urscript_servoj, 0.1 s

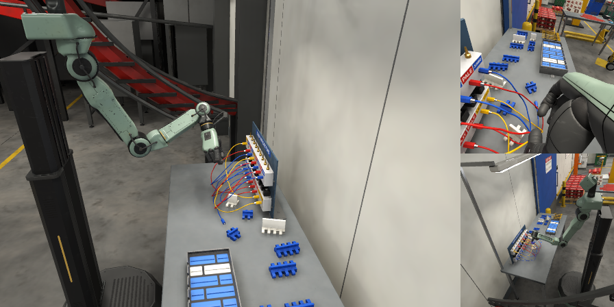R joints -12 20 98 -41 -111 111, 632 -28 222, 40 -4 -92, -31 -94 -10, 13, tips 22 34 129, 23 79 131, 8 52 90, -13 49 79. Torso joints 826. Base. Camera 387 -1327 885, 19 88 -43, 98 -21 1
servoj([-0.2097, 0.3442, 1.7137, -0.7181, -1.9454, 1.9419])
rq_move(227)
set_thumb([0.022, 0.034, 0.129])
set_index([0.023, 0.079, 0.131])
set_middle([0.008, 0.052, 0.090])
set_ring([-0.013, 0.049, 0.079])
set_torso([0.826])
set_base([0.000, 0.000, 0.0000])

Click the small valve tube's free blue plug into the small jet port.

servoj([-0.1316, 0.2643, 1.7512, -0.7022, -1.9356, 1.9914])
rq_move(226)
set_thumb([0.022, 0.033, 0.129])
set_base([0.000, 0.000, 0.0001])
